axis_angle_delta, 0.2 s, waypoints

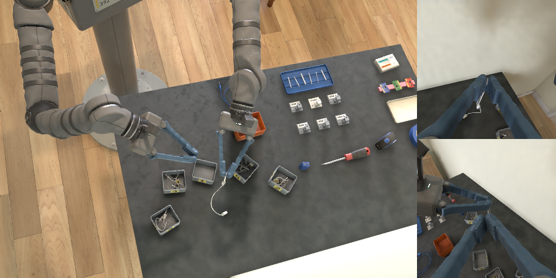R 720 -152 1227, 71 53 -46, 60 -80 0, 0. L 801 -89 1177, 59 -66 -48, -75 -67 0, 0. Camera 941 -390 2226, -22 28 -93, 60 80 10

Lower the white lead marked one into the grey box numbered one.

right position: 0.0 0.0 0.0
left position: -3.1 -2.4 -3.9; rotation: 0.80 0.60 0.00 3.5
